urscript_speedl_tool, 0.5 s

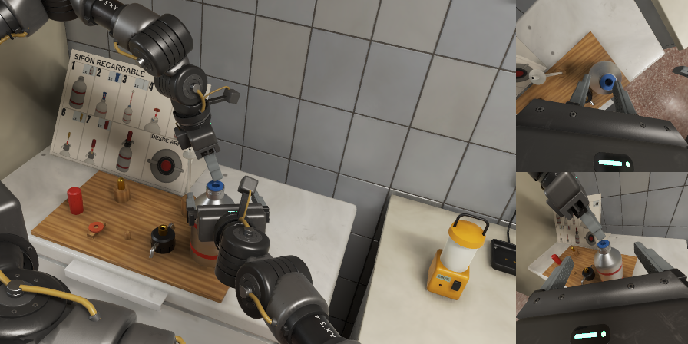R -6 584 715, -17 26 95, 98 0 18, 110. L -32 595 828, 32 94 10, 30 0 -95, 41. Base. Camera 842, 6 58 81, 99 -10 0

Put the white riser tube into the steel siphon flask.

speedl(in_tool([0.000, 0.000, 0.000, 0.00, 0.00, 0.00]), a=5) # right
rq_move(0) # right
speedl(in_tool([-0.048, -0.205, -0.011, 0.14, 0.09, -0.35]), a=5) # left
rq_move(185) # left
set_base([0.000, 0.000, 0.000])
